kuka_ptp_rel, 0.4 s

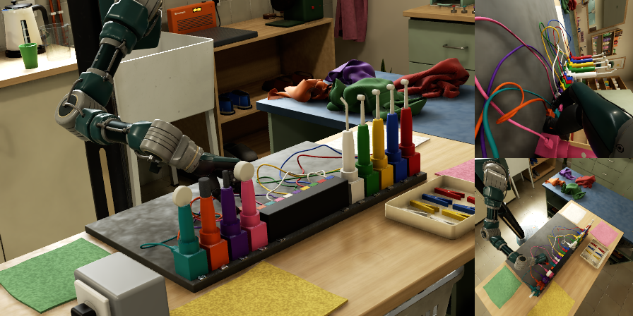R joints -36 31 61 87 90 -63 -109, 242 -630 66, 38 -43 -82, 80 60 5, 4, tips 15 33 124, 16 58 125, 7 45 62, -10 43 56, -22 42 51. Torso joints 783. Base. Camera 155 -2103 710, 6 94 -34, 99 -9 -8

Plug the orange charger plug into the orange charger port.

PTP_REL {A1 0.03, A2 0.02, A3 0.00, A4 -0.06, A5 0.01, A6 -0.02, A7 -0.03}
GRIP(0.0)
SET_thumb({thumb_x -0.1, thumb_y -7.2, thumb_z 3.1})
SET_index({index_x -0.9, index_y 6.8, index_z 2.9})
